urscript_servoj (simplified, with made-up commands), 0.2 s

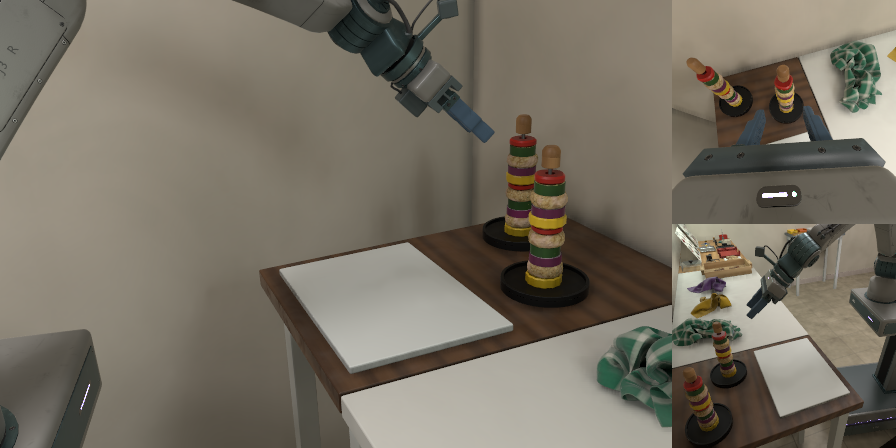R joints -46 38 -17 78 -29 31 -124, 702 339 266, 71 -1 -70, 0 -100 1, 55. Torso joints 542. Camera 394 -552 494, 11 93 -36, 99 -14 -6
servoj([-0.7961, 0.6573, -0.2959, 1.3561, -0.5064, 0.5418, -2.1679])
rq_move(128)
set_torso([0.542])

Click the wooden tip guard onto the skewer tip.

servoj([-0.7997, 0.6542, -0.2965, 1.3598, -0.5073, 0.5461, -2.1653])
